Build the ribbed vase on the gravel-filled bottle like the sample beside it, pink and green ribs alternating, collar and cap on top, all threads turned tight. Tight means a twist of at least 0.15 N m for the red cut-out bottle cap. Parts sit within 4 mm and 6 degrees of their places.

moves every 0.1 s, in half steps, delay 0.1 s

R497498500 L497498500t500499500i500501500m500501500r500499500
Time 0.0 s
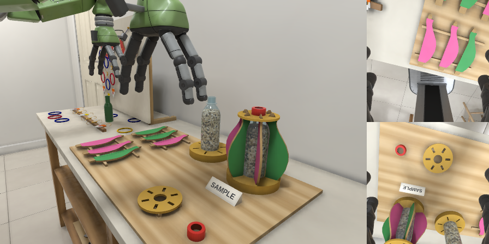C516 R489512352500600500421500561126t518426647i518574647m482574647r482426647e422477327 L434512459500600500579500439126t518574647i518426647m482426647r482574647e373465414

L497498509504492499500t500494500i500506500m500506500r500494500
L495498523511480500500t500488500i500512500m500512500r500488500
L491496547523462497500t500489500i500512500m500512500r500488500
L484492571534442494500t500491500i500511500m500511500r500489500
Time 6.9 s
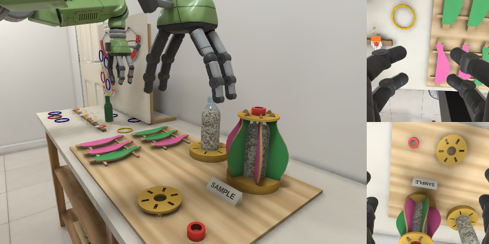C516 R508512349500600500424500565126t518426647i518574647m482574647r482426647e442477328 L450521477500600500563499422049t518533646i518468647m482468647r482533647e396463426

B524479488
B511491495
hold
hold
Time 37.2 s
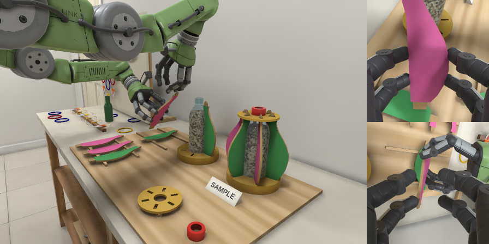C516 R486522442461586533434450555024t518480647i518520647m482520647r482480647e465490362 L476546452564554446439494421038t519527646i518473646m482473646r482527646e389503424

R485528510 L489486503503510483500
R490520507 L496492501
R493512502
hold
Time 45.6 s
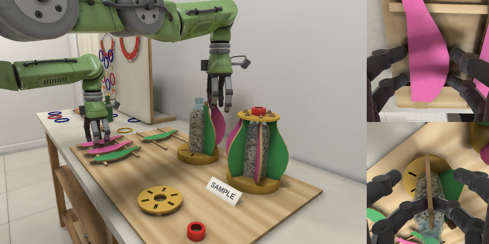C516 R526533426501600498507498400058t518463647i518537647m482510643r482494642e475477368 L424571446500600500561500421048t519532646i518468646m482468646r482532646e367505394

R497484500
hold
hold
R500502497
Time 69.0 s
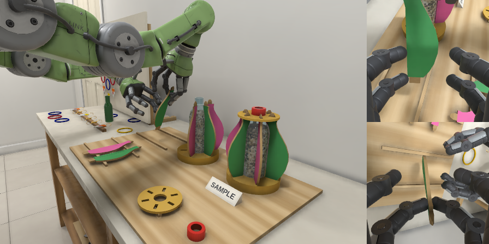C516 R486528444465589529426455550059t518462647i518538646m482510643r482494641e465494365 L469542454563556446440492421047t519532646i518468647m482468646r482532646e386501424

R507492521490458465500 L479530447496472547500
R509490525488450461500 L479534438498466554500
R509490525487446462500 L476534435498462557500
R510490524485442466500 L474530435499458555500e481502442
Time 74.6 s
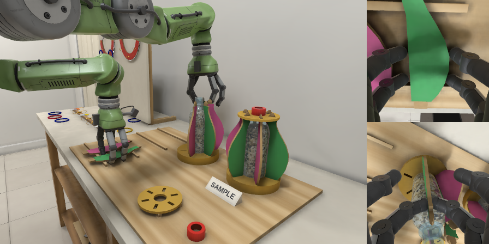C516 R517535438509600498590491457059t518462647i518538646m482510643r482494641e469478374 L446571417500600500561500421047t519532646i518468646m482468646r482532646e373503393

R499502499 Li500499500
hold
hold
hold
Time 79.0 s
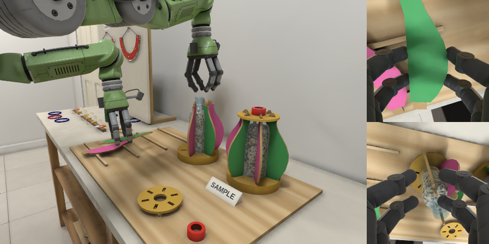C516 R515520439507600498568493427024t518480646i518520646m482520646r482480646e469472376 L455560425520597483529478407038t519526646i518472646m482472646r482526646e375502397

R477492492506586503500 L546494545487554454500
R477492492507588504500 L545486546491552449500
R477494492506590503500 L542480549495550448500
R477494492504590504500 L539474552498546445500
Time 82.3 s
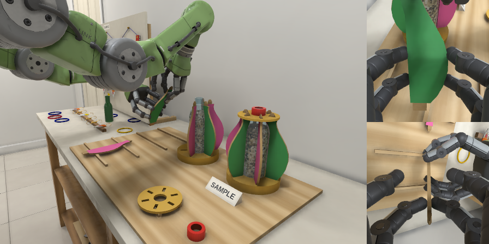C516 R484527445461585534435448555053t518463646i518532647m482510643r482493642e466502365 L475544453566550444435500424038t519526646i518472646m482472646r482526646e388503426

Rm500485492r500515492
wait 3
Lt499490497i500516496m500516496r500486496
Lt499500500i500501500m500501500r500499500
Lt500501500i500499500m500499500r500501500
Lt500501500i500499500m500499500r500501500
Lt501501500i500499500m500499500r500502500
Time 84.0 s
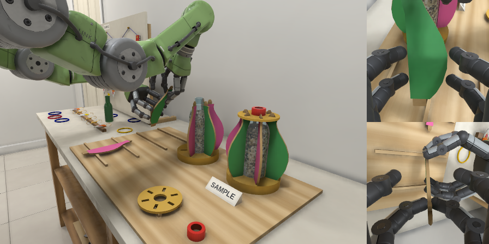C516 R484527444461586534435448555059t518462646i518537647m482509643r482494642e466502365 L475544453566550444435500424048t519532647i518468647m482468647r482532646e388503426

R500500497 L493494502
R503500494 L487490507
R506502491499502499500 L482486513
R505502486493506496500 L476486510499498507500
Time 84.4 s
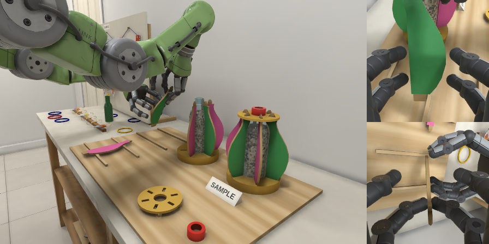C516 R484528444461586534435449556059t518462646i518537647m482509643r482494642e466502365 L473543455566550444436500424048t518532647i518468647m482468647r482532646e387502426

R504500479486512492500 L472492503499494516500
R501496473477520486500 L467504491498486525500
R498494467470528479500 L469518475496480538500
R498490462466536475500 L468528461495474548500
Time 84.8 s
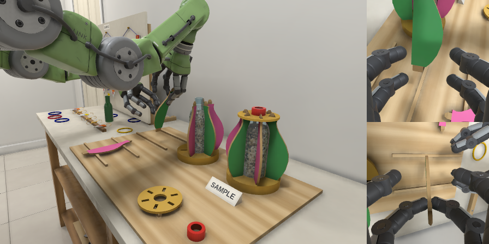C516 R486528439474593524440465571059t518462646i518537647m482509643r482494642e463501364 L466544453561560449444487418048t518532647i518468647m482468647r482532646e384502421

R501490456464542474500 L468534452497466555500
R509492453470548476500 L464534451498460557500e479510444
R522496452477554481500 L463530452502458555500
R532500453484554488500 L461526457504456554500
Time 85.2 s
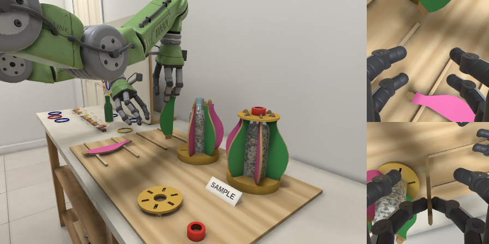C516 R488526429496600509465490593059t518462646i518537647m482509643r482494642e457496362 L458552444545581463478470407048t518532647i518468647m482468647r482532646e380504409

R538506458491548494500 L457520458506452551500
R534508471497536497500 L454512461509450548500
R524508484500520500500 L450506463512448545500
R513506493500508500500 L450502465513448541500
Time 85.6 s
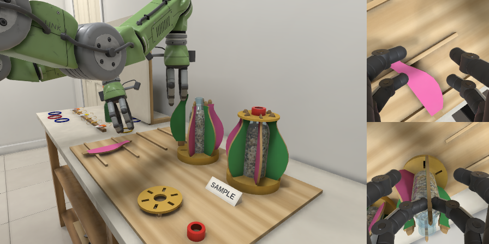C516 R496528422500600506491495599059t518462646i518537647m482509643r482494642e458497359 L448555437524595481523476406048t518532647i518468647m482468647r482532646e374502399

R506506497 L450500468516450538500
L456500474516456532500
L464502479515464525500
L476506485510474515500
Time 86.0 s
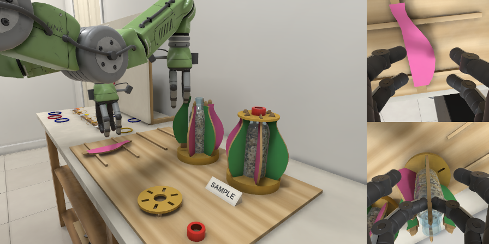C516 R497529422500600505492495600059t518462646i518537647m482509643r482494642e458498359 L439556432504600497556495417048t518532647i518468647m482468647r482532646e370499394

L487508490506486508500
L494508494501494504500
hold
hold
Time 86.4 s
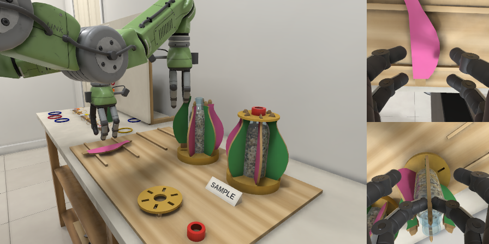C516 R497529422501600505492495600059t518462646i518537647m482509643r482494642e458498359 L437557430500600500562500421048t518532647i518468647m482468647r482532646e369498393

hold
R499500499 L499506499
L497514500
R499502501499500499500 L496526501500498500500
R499504501497500500500e501492504 L494534503
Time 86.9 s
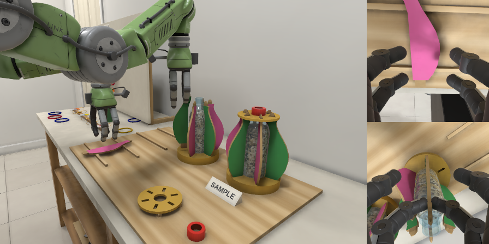C516 R497529422501600505492495600059t518462646i518537647m482509643r482494642e458498360 L437559431500600500562500421048t518532647i518468647m482468647r482532646e369500393

R499506501e501494501 L494538503
R499508499e499496499 L496538501501498499500
R499512499e497502497 L497534500
R499514499 L499524499
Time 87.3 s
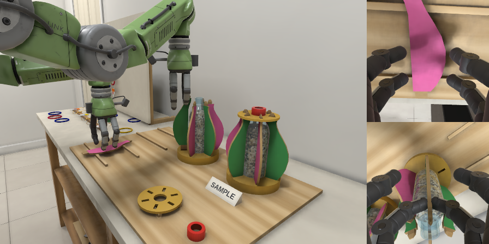C516 R497531423501600504492496600059t518462646i518537647m482509643r482494642e458497359 L436568431500600500563500422048t518532647i518468647m482468647r482532646e369502393

R497516497 L499516499
R499514499 L499510499
R499510499e500502500
R499506499e497494497 Le500500500
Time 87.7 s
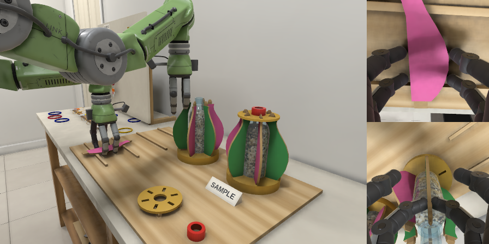C516 R497535423500600504492496600059t518462646i518537647m482509643r482494642e458499359 L436571431500600500563500422048t518532647i518468647m482468647r482532646e369503393

R499502499
hold
hold
hold
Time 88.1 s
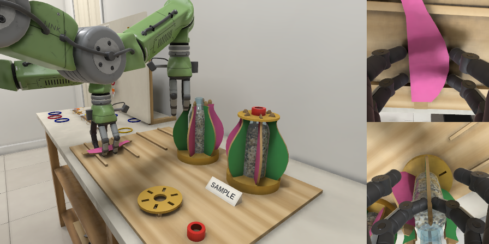C516 R497535423500600504492496600059t518462646i518537647m482509643r482494642e458498359 L436571431500600500563500422048t518532647i518468647m482468647r482532646e369503393

hold
hold
Rt500504500i500496500m500507504r500490505 Lt500496500i500504500m500504500r500497500
Rt500509500i500491500 Lt500495500i500505500m500505500r500496500
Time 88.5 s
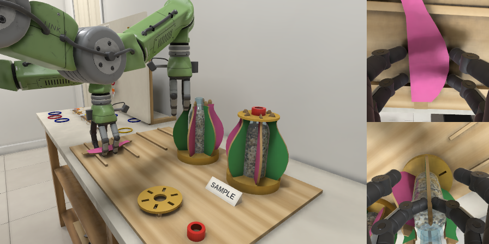C516 R497535423501600504492496600059t518462646i518537647m482509643r482494642e458498359 L436571431500600500563500422048t518532647i518468647m482468647r482532646e369503393

Rt500512500i500488500 Lt500495500i500505500m500505500r500495500
Rt500512500i500488500 Lt501500500i500501500m500505500r500496500
Rt500502500i500498500m500503500r500497500 Lt500498500i500503500m500503500r500498500
Rt500508497i500487496m500490495r500509495 Lt500485496i500521494m500520494r500481495
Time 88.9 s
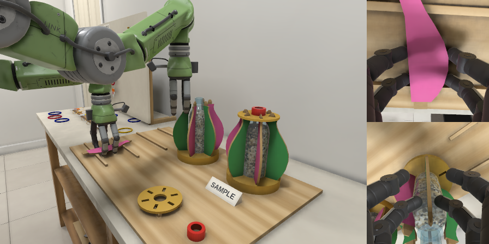C516 R497535423500600504492496600034t518475646i518525647m482516647r482484646e458498359 L436571431500600500563500422043t519529647i518470647m482471647r482529647e369503393

Rt500503500i500497500m500504500r500496500 Lt500474490i500536485m500535485r500466486
Ri500496501 Lt500470487i500541480m500541480r500460481
Ri500503502m500507502r500493503 Lt500473489i500537484m500537484r500464484
Rt500506498i500490497m500492497r500508497 Lt499476491i500534486m500534486r500467486
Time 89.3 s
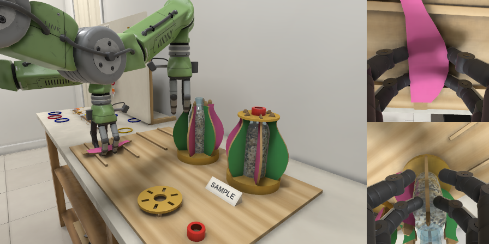C516 R497535423500600504492496600026t518479646i518521646m482518646r482482646e458498359 L436571431500600500563500422038t519527646i518473646m482473646r482527646e369503393

R499496499t500501500i500499500m500502500r500498500 L499496499t499477491i500533486m500533486r500468487
R497490497m500503501 L499488499t499478492i500532487m500532487r500469488
R494480497r500494502 L499476501r500470488
R493464499 L499462504499502499500
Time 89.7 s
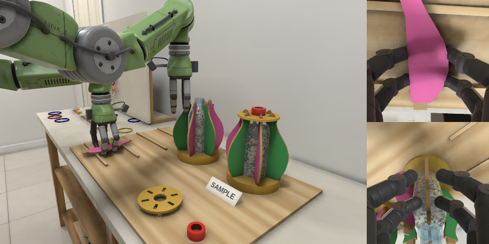C516 R496534423501600504492496600022t518480646i518519646m482518646r482482646e458497358 L436570431500600500563500422038t519527646i518473646m482473646r482527646e368503393

R492452500500496500500m500501500 L503454506497506497500
R490446504497486500500 L513456510493516490500i500531488m500531488r500470489
R492448511497472500500 L527466512488528483500
R492456520500458503500 L544482518484540476500
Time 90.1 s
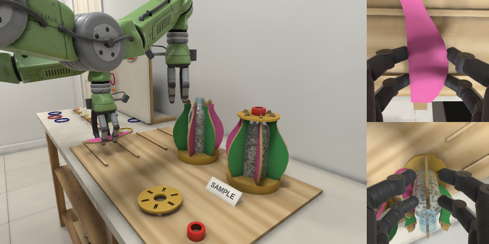C516 R495524423500600503485497599024t518480646i518520647m482520647r482480647e458489360 L438561433505600496556494417038t519527646i518473646m482473646r482527646e370500395

R492468528504450507500 L555496520481548468500
R491480533513448513500e516470512 L560500522484552459500t500479493
R489488534523450519500e520484505 L561496523487554454500r500471489e513512518
R486492534531458525500e513494501 L561490523489554451500e530516543
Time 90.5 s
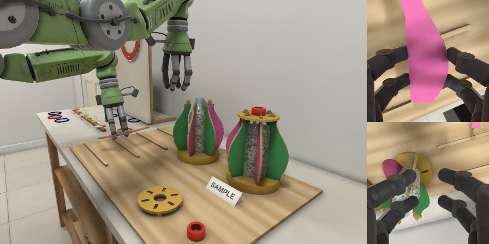C516 R493519430492599508452489587024t518480646i518520647m482520647r482480647e461482363 L450560437525594479520473406038t519527646i518473646m482473646r482527646e376502401

R483496531537464528500 L560482525491552449500
R485498530536470526500 L556476529495550448500
R488498527534476522500 L553470532499546443500
R488504521526482517500 L549468533501544442500
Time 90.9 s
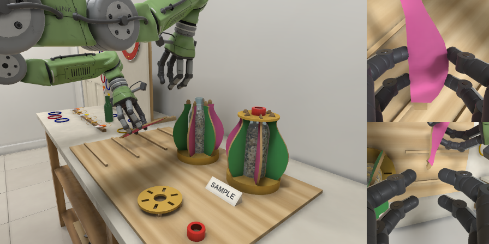C516 R489517438469591527436459566024t518480646i518520647m482520647r482480647e465486362 L464555443546579460472470409038t519527646i518473646m482473646r482527646e383504412

R488510516519488510500 L542464535502540441500
R486520514 L534462536505532443500
R483528512 L526464531506524453500
R482530510501500501500 L517472520505516466500
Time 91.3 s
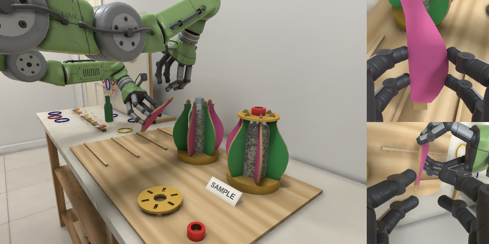C516 R487521442461586534435449556024t518480646i518520647m482520647r482480647e465490362 L473547450562557447440490420038t519527646i518473646m482473646r482527646e388503423

R485530510 L510482513504510479500i501530488m501530488r501471489
R487524507 L504492504501504490500
R493514504
hold
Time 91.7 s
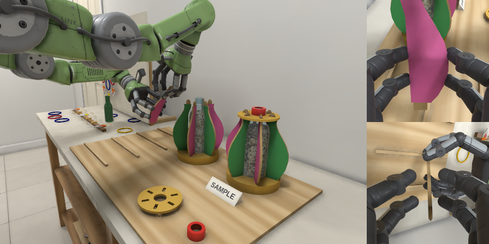C516 R484527444461585534435448556024t518480646i518520647m482520647r482480647e464493362 L475544453566550443435500424038t519527646i518473646m482473646r482527646e389503426

hold
Rt500494500i500505500m500496500r500504500
Rt500483500i500512500m500484494r500516494
Rt500484500i500512500m500484494r500516494
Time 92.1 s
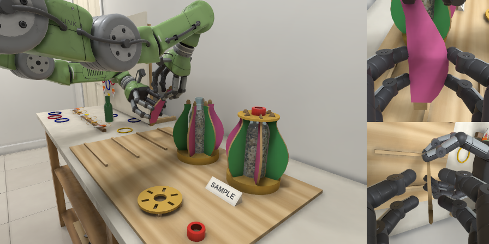C516 R484527444461585534435448556029t518477646i518522647m482518646r482482647e464493362 L475544453566550444435500424038t519527646i518473646m482473646r482527646e389503426

Rt500489500i500512500m500484493r500516493
Ri500509500m500485492r500515492
Rm500485492r500515492
Li501530488m501530488r501471489
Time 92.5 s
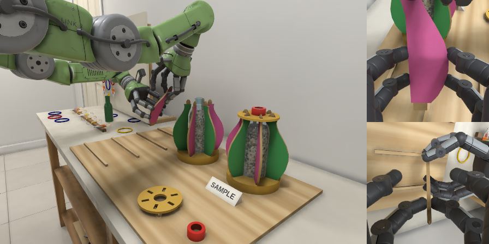C516 R484527444461585534435448556057t518463646i518536647m482509643r482493642e464493362 L475544452566550444435500424038t519527646i518473646m482473646r482527646e389503426

Li501530488m501530488r501471489
Li501530488m501530488r501471489
Li501530488m501530488r501471489
Lt499479492i501530488m501530488r501471489
Li501530488m501530488r501471489
Lt499484495i501523493m501523493r501478493
Lt500494498i500508498m500508498r500492498
Lt501500500i500499500m500499500r500501500
Lt500501500i500499500m500499500r500501500
Lt500502500i500499500m500499500r500502500
Lt500502500i500499500m500499500r500502500
Lt500502500i500498500m500498500r500502500
hold
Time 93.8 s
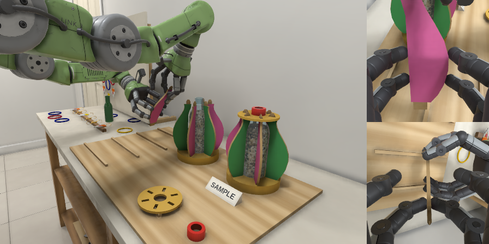C516 R484527444461585534435448556059t518463646i518537647m482509643r482493642e464493362 L475544453566550444435500424045t519530646i518470647m482470646r482530646e389503426

hold
Lt500501500r500501500
L499498499m500499500
R499500496 L496496501i500499500
R501502496 L492492506r500501500
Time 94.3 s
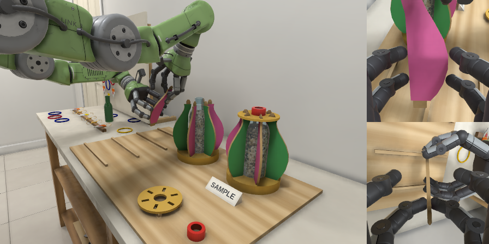C516 R484527444461585534435448556059t518463646i518537647m482509643r482493642e464493362 L475544453566550444435500424047t519532646i518468647m482468646r482531646e389503426

R504502493499502499500 L483486512t499501500
R506502494496504499500 L476480519
R506502494490512496500 L469476523
R506500497480520492500 L465474527
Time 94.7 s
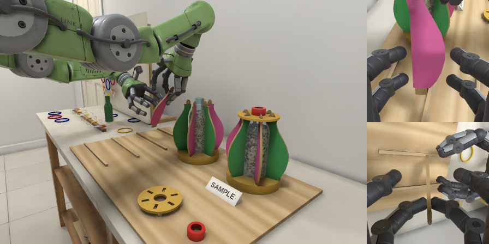C516 R485528443463587532437451560059t518463646i518537647m482509643r482493642e464493362 L470541457566550444435500424049t518533646i518468646m482468646r482532646e387501427

R504496501472532486500 L466474526
R502492507464542482500 L471476522
R502494507463552478500 L479482516
R503492508467556476500 L485490510
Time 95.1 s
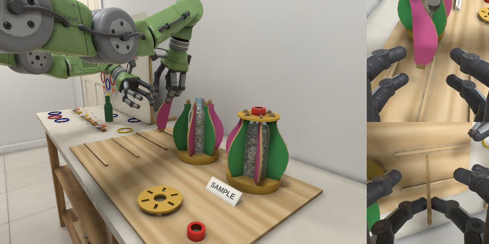C516 R487527444482597518454475585059t518463646i518537647m482509643r482493642e461488368 L464536462566550444435500424049t518533646i518468646m482468646r482532646e385499430

R507492501473560479500
R515492496477564483500 L499496499
R524496487486572489500
R531498480493576493500
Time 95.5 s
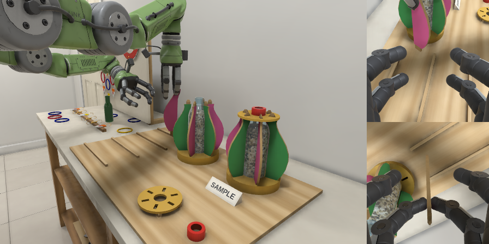C516 R490526444500600505498495600059t518463646i518538647m482509643r482493642e459486373 L463535463566550444435500424049t518533646i518468646m482468646r482532646e385498430

R534500477497580497500
R534498477500580500500
R531498480500580500500
R527500481500576500500
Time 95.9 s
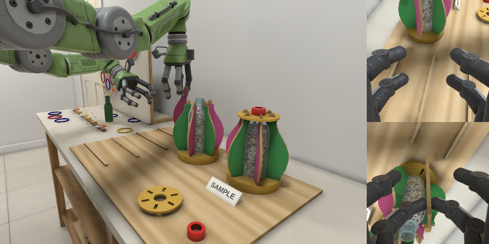C516 R497527440503600503554496584059t518463646i518538647m482509643r482493642e461488373 L463535462566550444435500424049t518533646i518468646m482468646r482532646e385498430

R524504481501564499500
R518508481501548499500
R512508484500530500500
R510508487500516500500
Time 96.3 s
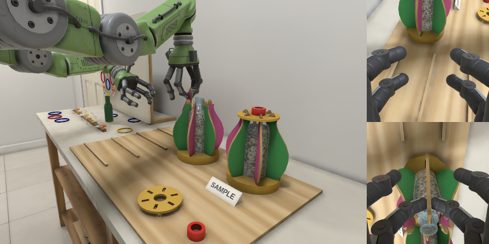C516 R502528436505600502581495559059t518463646i518538647m482509643r482493642e463491372 L463535463566550444435500424049t518533646i518468646m482468646r482532646e385498430

R506506491
R500504494
R499502496
hold
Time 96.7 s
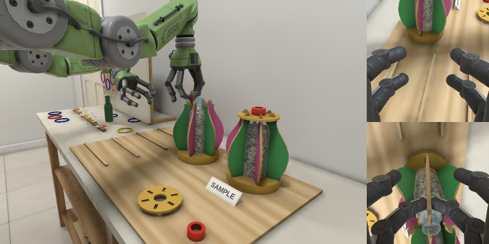C516 R502529435505600502582495557059t518463646i518538647m482509643r482493642e463492371 L463535463566550444435500424049t518533646i518468646m482468646r482532646e385498430

R499498499
hold
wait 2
R500498500499500501500
R501498501497500503500
